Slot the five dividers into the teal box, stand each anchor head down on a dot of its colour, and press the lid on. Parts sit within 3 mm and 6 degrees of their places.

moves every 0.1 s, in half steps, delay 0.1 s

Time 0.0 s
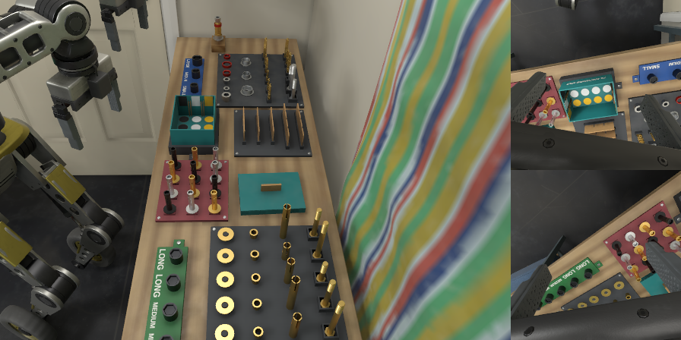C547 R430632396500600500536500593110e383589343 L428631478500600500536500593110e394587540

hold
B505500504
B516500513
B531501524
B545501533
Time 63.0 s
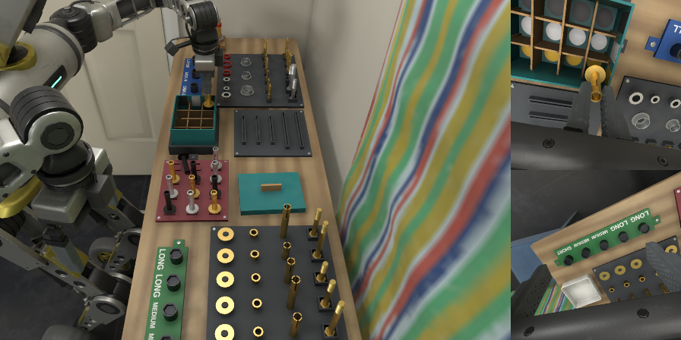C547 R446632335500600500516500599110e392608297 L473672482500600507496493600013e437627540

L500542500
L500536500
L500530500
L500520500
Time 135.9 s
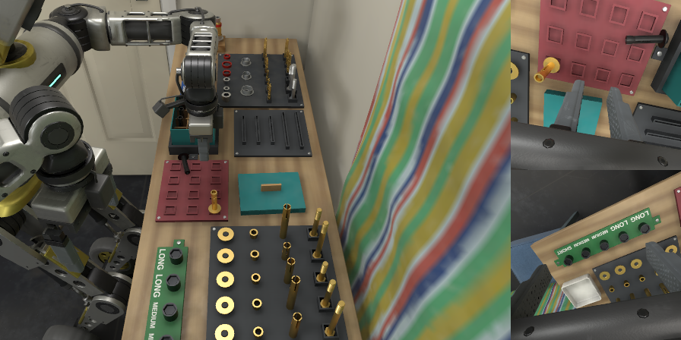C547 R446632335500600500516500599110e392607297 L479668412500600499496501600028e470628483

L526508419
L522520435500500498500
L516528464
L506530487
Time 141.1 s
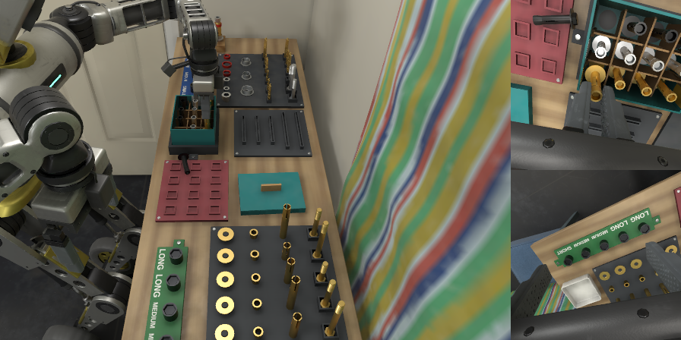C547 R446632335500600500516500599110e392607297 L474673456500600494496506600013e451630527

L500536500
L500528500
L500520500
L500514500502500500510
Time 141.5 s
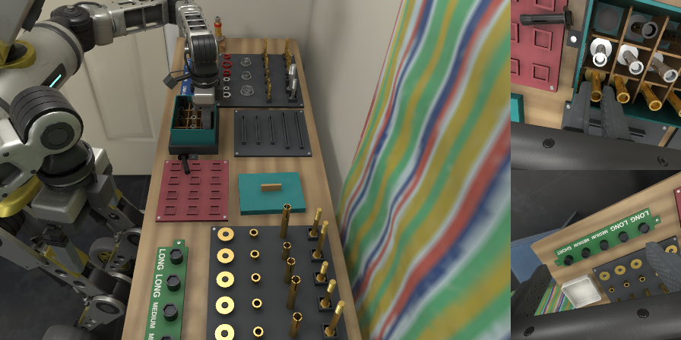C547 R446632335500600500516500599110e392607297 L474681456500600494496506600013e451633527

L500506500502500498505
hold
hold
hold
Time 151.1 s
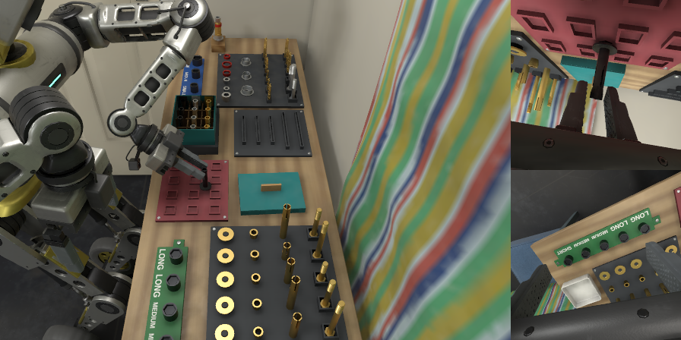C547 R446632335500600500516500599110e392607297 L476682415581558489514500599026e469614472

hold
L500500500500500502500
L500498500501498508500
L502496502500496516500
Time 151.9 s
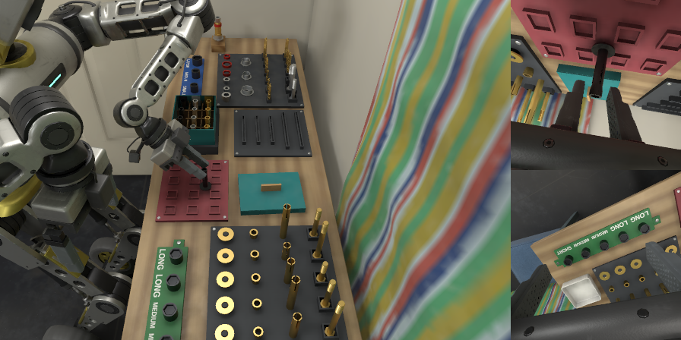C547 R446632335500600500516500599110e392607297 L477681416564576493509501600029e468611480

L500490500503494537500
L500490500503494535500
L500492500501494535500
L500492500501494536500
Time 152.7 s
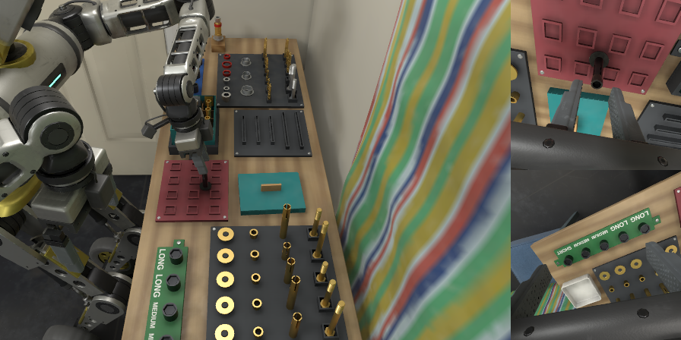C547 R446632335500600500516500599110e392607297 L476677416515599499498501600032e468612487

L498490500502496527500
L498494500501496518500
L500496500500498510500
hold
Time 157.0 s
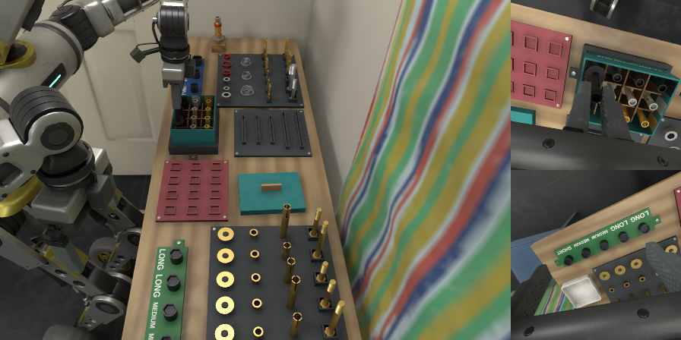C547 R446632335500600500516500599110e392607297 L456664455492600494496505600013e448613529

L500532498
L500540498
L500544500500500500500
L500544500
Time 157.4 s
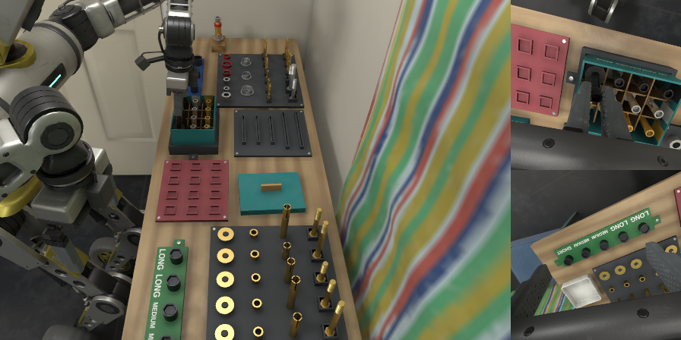C547 R446632335500600500516500599110e392607297 L457671455491599495496505600013e449617529

L500542500e502510498
L500536500
L500528500
L500520500
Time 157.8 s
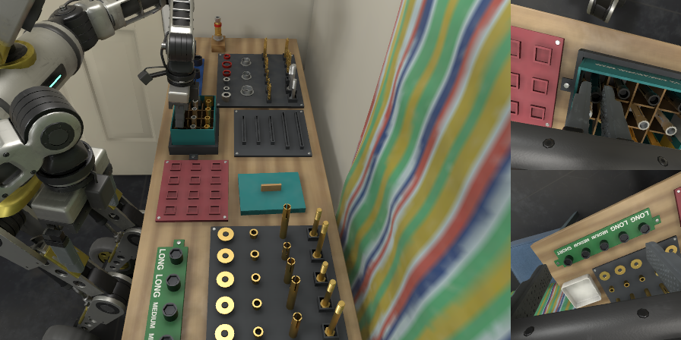C547 R446632335500600500516500599110e392607297 L457680455490599495496505600013e449619529

L500514500500500500510
L500506500500500500505
L500502500
hold
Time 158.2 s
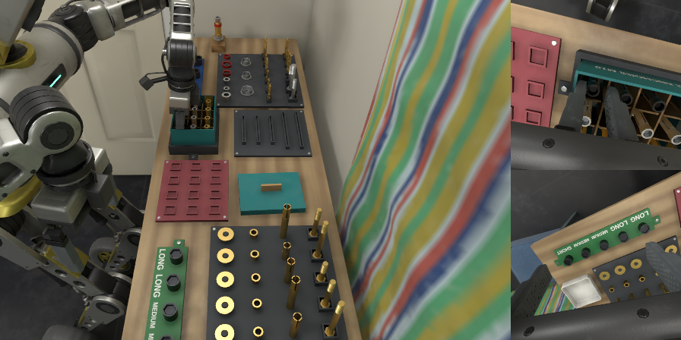C547 R446632335500600500516500599110e392607297 L457682455491599495496505600018e449620529

hold
hold
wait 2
L502478498
L509458493500500500503
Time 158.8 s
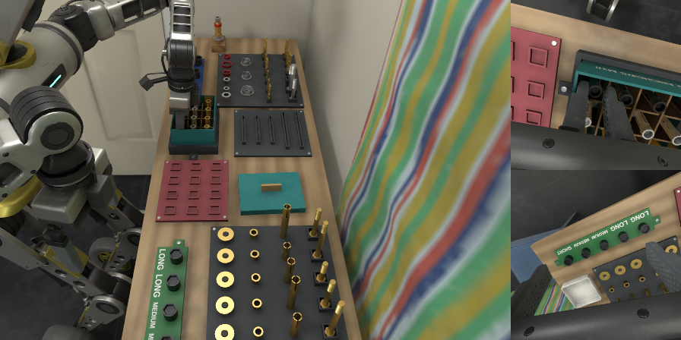C547 R446632335500600500516500599110e392607297 L457681455491599495496505600018e449619529

L534462477502500498500
L561474457503498496503
L575486446
L579496445501498496504e542490434
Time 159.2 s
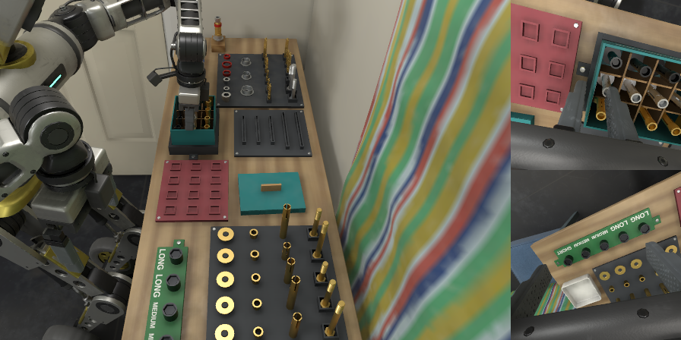C547 R446632335500600500516500599110e392607297 L468674447492600496495504600024e456616519

L581500443503498496500e538488433
L581498443503498494503
L581500443
L581500443501498494503
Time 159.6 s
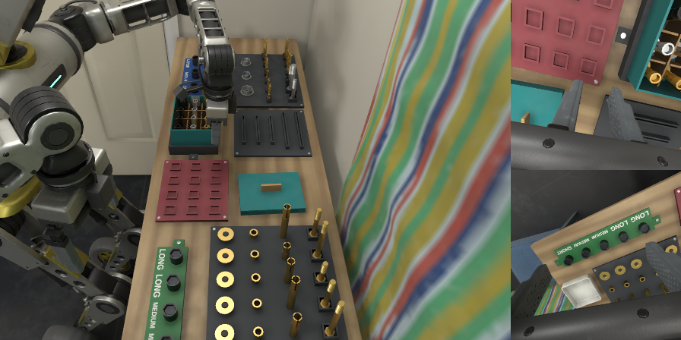C547 R446632335500600500516500599110e392607297 L486674434494600498494502600031e464615503

L583500444501498494500
L583498444503498494504
L581500443503498494500
L579500443
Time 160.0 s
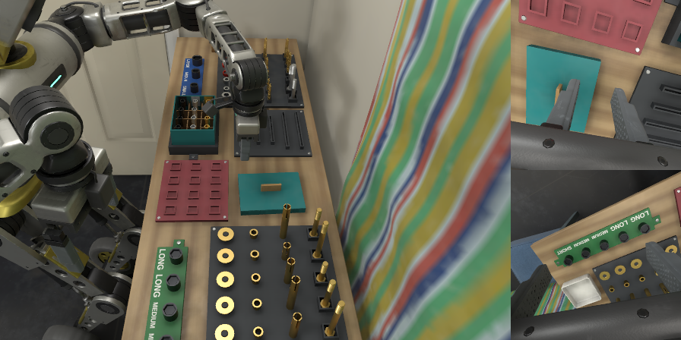C547 R446632335500600500516500599110e392607297 L504674422498600500492500600038e469616484

L572506450501498496500
L561516459501498494500
L538526477
L515528494500500498503
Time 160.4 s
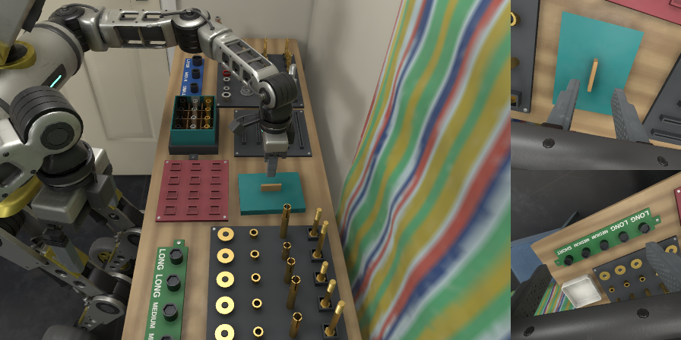C547 R446632335500600500516500599110e392607297 L517676413500600500492500600038e469620466

L504520501
L500508500
L500502500
hold
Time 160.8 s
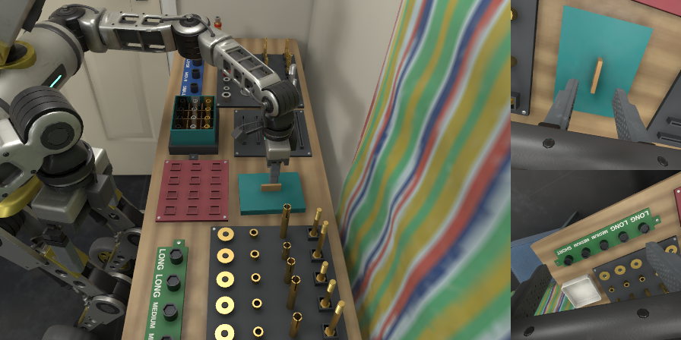C547 R446632335500600500516500599110e392607297 L517679413500600500491500600041e469621466

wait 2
L500524500500500500495
L500548502500500498493
L500554502
L502544500500500500500
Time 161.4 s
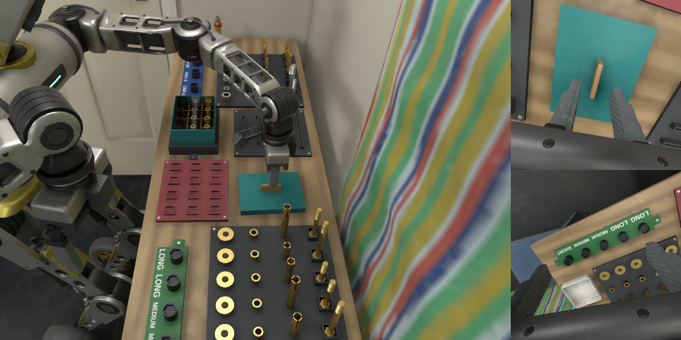C547 R446632335500600500516500599110e392607297 L517686413501600500492500600034e469625467

L502538500
L500534500
L500520500
L500506500
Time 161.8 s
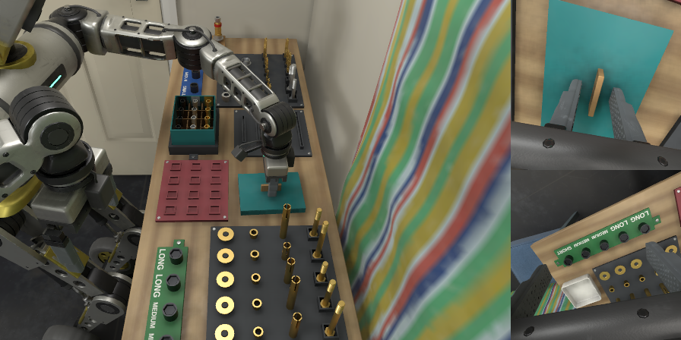C547 R446632335500600500516500599110e392607297 L517694413500600500492500600034e469629465

hold
L500500500500500500466
hold
hold
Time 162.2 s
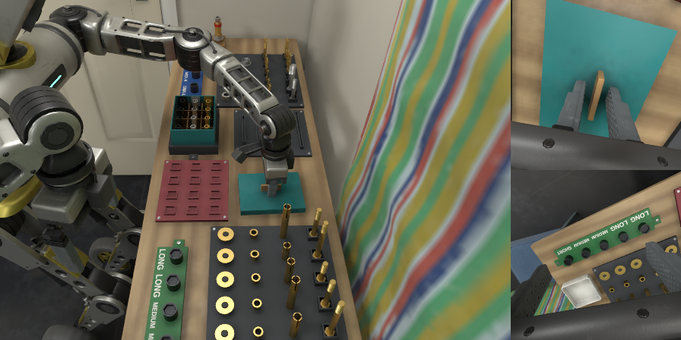C547 R446632335500600500516500599110e392607297 L517694413500600500492500600005e469629466

hold
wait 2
L497478504500496500500
L492458511500492500500
L484456524500482500500
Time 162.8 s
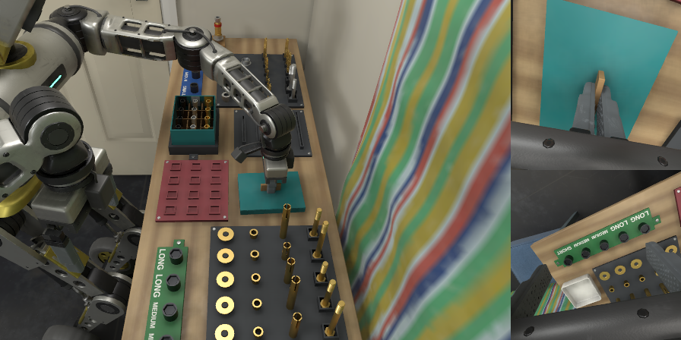C547 R446632335500600500516500599110e392607297 L517691414501600500490500599005e469626468

L478466537502470500500
L475474543502464500500
L473478543502464502500e498472554
L473478543502464502500e494474556
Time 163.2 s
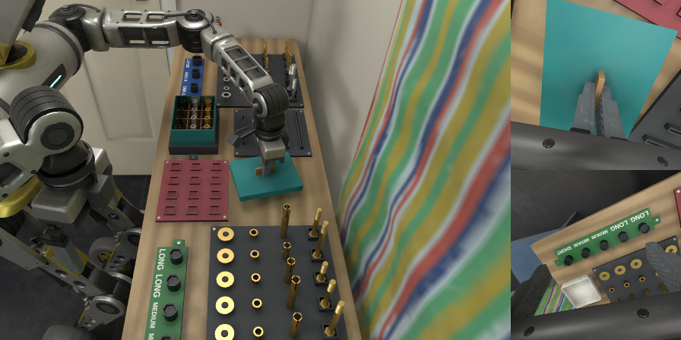C547 R446632335500600500516500599110e392607297 L512684422501600501468499595005e470621480

L473480543502464500500
L473482545502464500500
L473480545502464502500
L473478543500466502500
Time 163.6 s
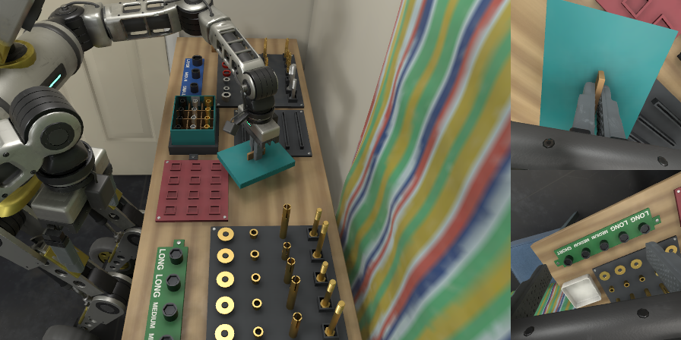C547 R446632335500600500516500599110e392607297 L506679431500600502443498582005e468617492

L473478543500466500500
L473478543502464500500
L473480543502464500500
L473480543502464500500
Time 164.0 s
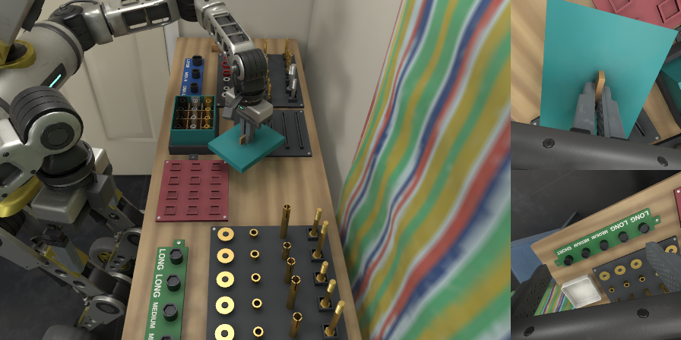C547 R446632335500600500516500599110e392607297 L500674441499600503423498564005e464614503

L473480543502464502500
L473480543502464502500
L473480543502466500500
L473478543502466500500
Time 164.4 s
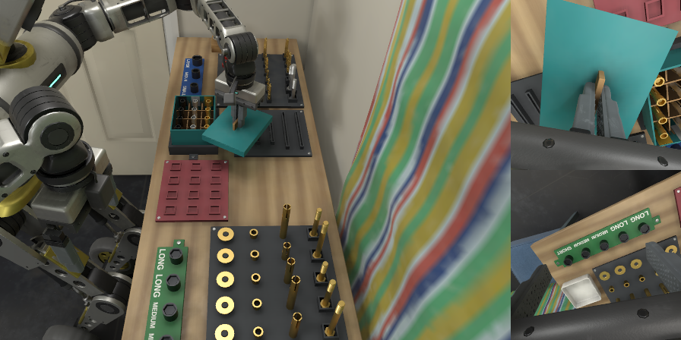C547 R446632335500600500516500599110e392607297 L494670450498600503408497540005e459612513

L473478543502464500500
L473480543502464500500e470484540
L473482543500464500500
L476488539500468502500
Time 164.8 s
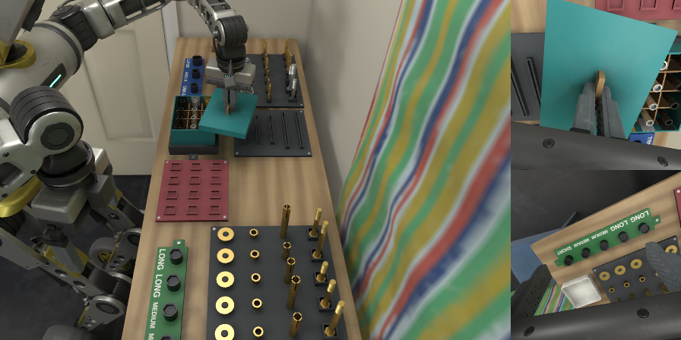C547 R446632335500600500516500599110e392607297 L488666460497600503401497514005e453609522

L481496536502472502500
L489512523502482500500
L495526509
L498522502
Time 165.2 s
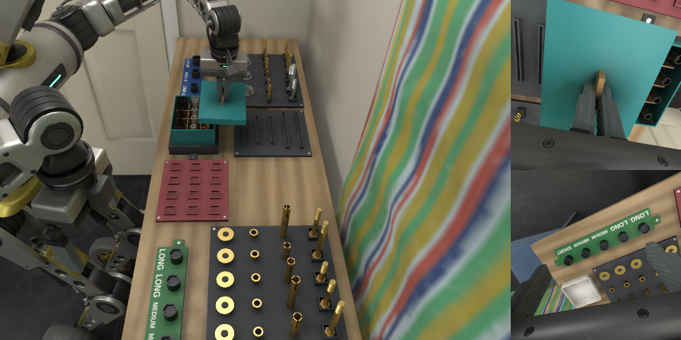C547 R446632335500600500516500599110e392607297 L484666466496600503400496496005e450611526

hold
L500500500500500500500
hold
hold
L480502501
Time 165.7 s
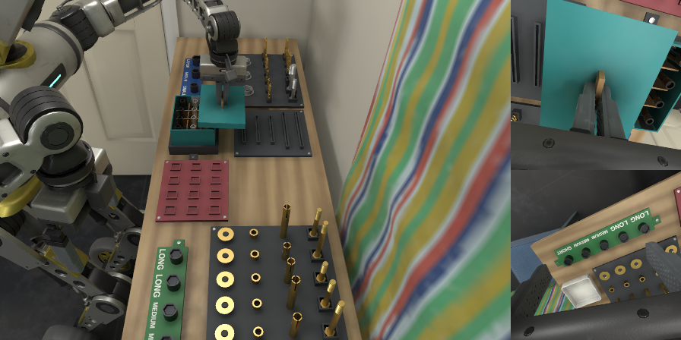C547 R446632335500600500516500599110e392607297 L484668466496600503400496496005e450611526

L457502502
L439502505500498500500
L430504506
L441506503500498502500
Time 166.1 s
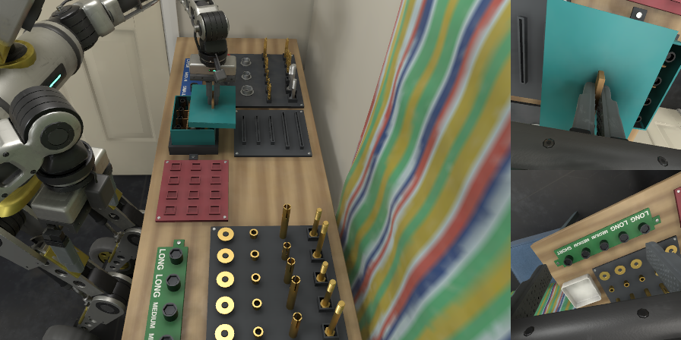C547 R446632335500600500516500599110e392607297 L474669467496600503400497495005e445612531

L459504502
L475506502
L486510502
L494512501
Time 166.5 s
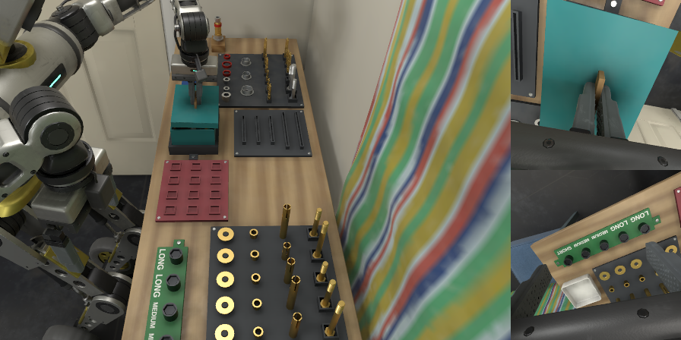C547 R446632335500600500516500599110e392607297 L466670468496600503400496495005e443613533

L498512502
L498510502
L495510503
L497510504
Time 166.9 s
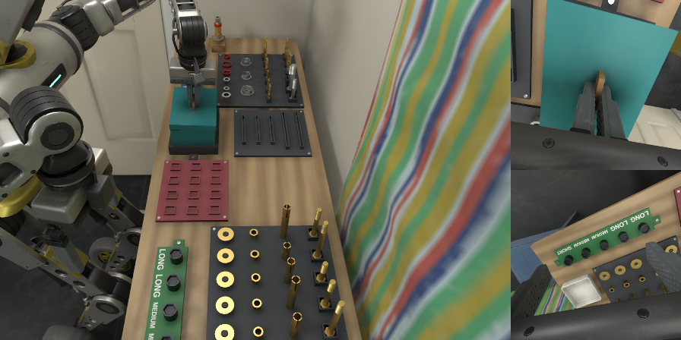C547 R446632335500600500516500599110e392607297 L465673468496600503400496495005e443614534

L500508502
L500508500
L500508500
L500508500499500496500
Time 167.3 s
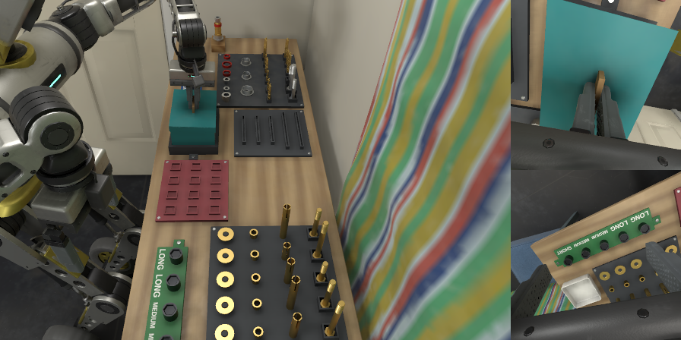C547 R446632335500600500516500599110e392607297 L465675468496600503400496495005e443615534

L500508500495500491500
L500508500495500493500
L500508500e495498503
Le498492502
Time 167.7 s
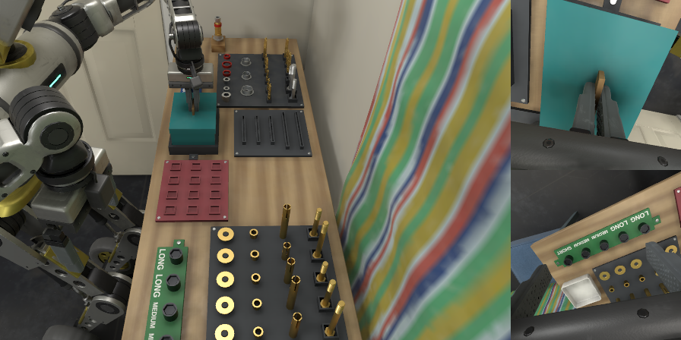C547 R446632335500600500516500599110e392607297 L465677468500600500400500495005e441616536

hold
hold
hold
L500506500
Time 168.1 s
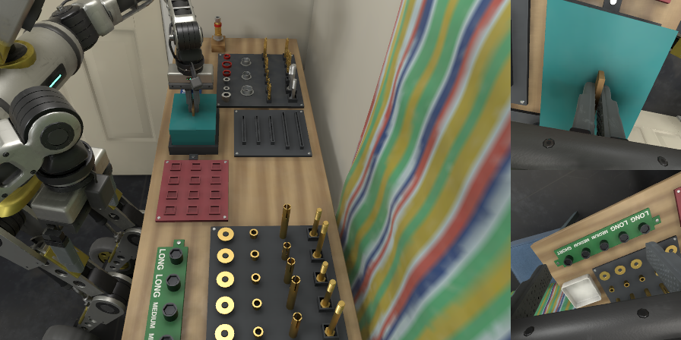C547 R446632335500600500516500599110e392607297 L465677468500600500400500495005e441615536

L500514500
L500518500
L500526500
L502530500
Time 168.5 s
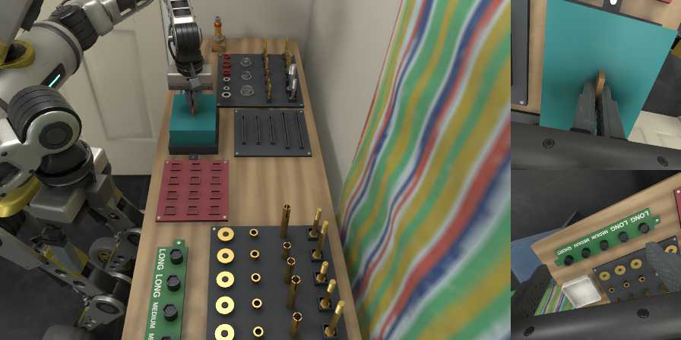C547 R445632335500600500516500599110e392607297 L464678468500600500400500495005e441616536

L500534500
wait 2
L500524500
L500516500
L500506500
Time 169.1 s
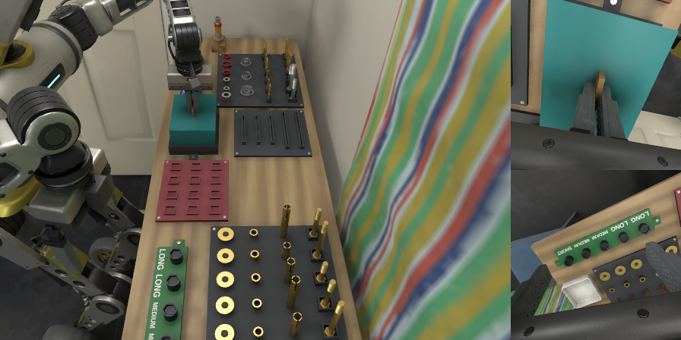C547 R445632335500600500516500599110e392607297 L464678468500600500400500495005e441616536

L500498500
L500496500
hold
hold
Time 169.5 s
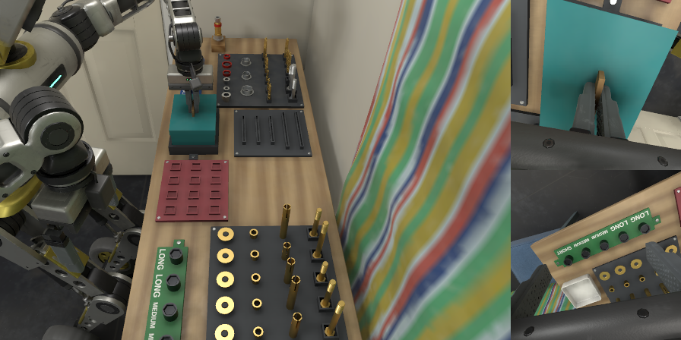C547 R446632335500600500516500599110e392607297 L464678468500600500400500495005e441616536

hold
L502496500500500500520
hold
hold
hold
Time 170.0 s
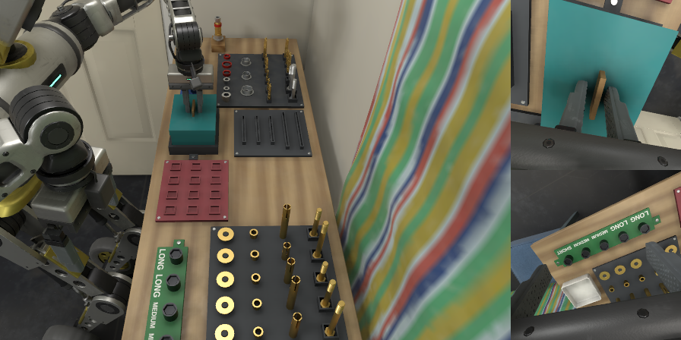C547 R446632335500600500516500599110e392607297 L465677468500600500400500495025e441616536

L498496500
L498476500
L500450502500500500503
L502426514
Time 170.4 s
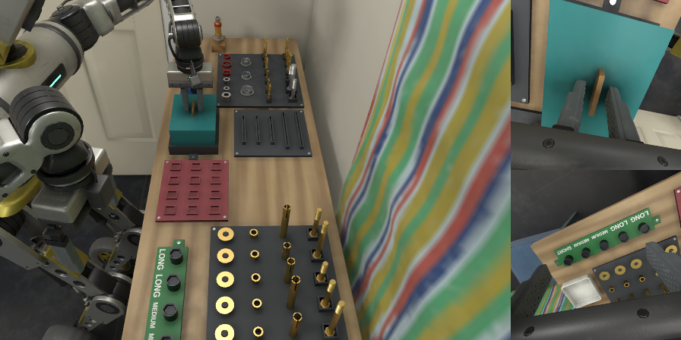C547 R446632335500600500516500599110e392607297 L465673468500600500400500495025e440614536

L506414529500500500511
L508420552
L510434570500500502504
L511452564
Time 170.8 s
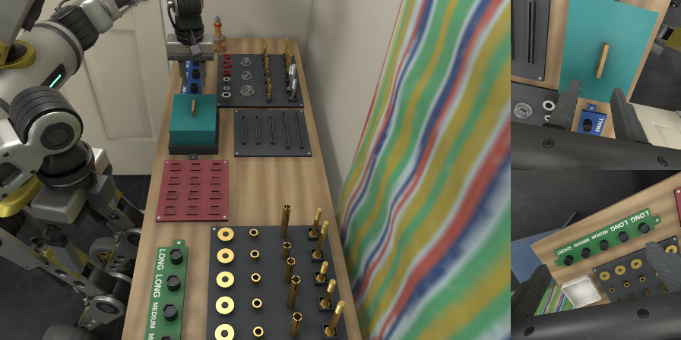C547 R446632335500600500516500599110e392607297 L466656477500600500400500495040e432613541

L507468548
L504484525
hold
hold
